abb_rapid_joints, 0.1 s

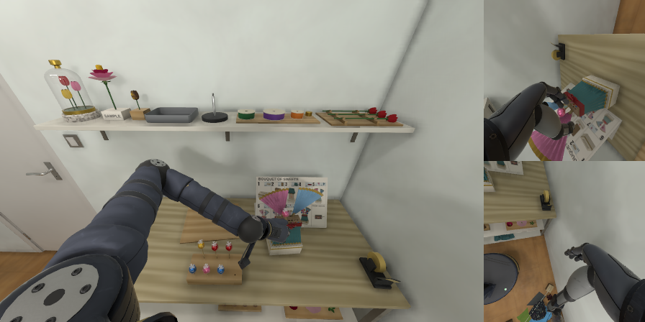R joints -46 83 61 131 86 -96 50, 331 -380 443, -41 11 -91, 88 -24 -42, 96, tips 15 -12 123, 21 106 124, 4 106 125, -13 107 122, -28 104 102. L joints 81 51 -112 123 14 -55 12, 523 176 292, 66 41 -63, -33 91 24, 37, tips 15 -21 124, 24 -73 126, 6 -73 125, -10 -40 66, -21 -39 60. Torso joints 911. Base. Head 34 32. Camera 124 51 845, 71 48 -52, 56 -83 0
T_ROB_R: MoveAbsJ [-46.4,83.4,60.7,131.3,86.3,-96.0,50.2], vmax, fine, tool0;
T_ROB_R: g_MoveTo 96.0;
T_ROB_R: Set_thumb [14.9,-12.1,123.1];
T_ROB_R: Set_index [21.1,105.7,124.2];
T_ROB_R: Set_middle [3.9,106.3,125.3];
T_ROB_R: Set_ring [-12.5,106.7,121.6];
T_ROB_R: Set_little [-28.2,104.4,102.2];
T_ROB_L: MoveAbsJ [80.7,50.6,-111.9,122.8,14.3,-54.7,11.7], vmax, fine, tool0;
T_ROB_L: g_MoveTo 37.2;
T_ROB_L: Set_thumb [14.6,-20.8,124.3];
T_ROB_L: Set_index [23.6,-72.9,125.5];
T_ROB_L: Set_middle [6.0,-73.0,125.3];
T_ROB_L: Set_ring [-9.9,-40.4,66.0];
T_ROB_L: Set_little [-21.3,-39.0,59.5];
Set_torso [910.7];
Set_base [0.0,0.0,0.0];
Set_head [34.2,31.6];

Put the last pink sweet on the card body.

T_ROB_R: MoveAbsJ [-46.5,83.4,60.6,131.4,86.2,-95.9,50.1], vmax, fine, tool0;
T_ROB_R: Set_thumb [14.9,-12.0,123.1];
T_ROB_L: MoveAbsJ [77.8,58.4,-116.3,129.8,4.1,-52.7,10.7], vmax, fine, tool0;
T_ROB_L: g_MoveTo 37.3;
T_ROB_L: Set_thumb [14.7,-20.6,124.3];
T_ROB_L: Set_index [23.6,-72.8,125.5];
T_ROB_L: Set_middle [5.9,-73.0,125.2];
T_ROB_L: Set_little [-21.0,-38.9,59.6];
Set_head [34.0,31.6];
